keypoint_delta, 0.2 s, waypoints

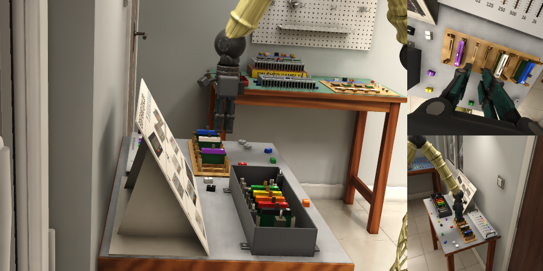R 85 406 1539, 0 100 0, -8 0 100, 25. Camera 517, 2 28 96, 100 -7 0

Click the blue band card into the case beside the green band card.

R467503608501500502500500502
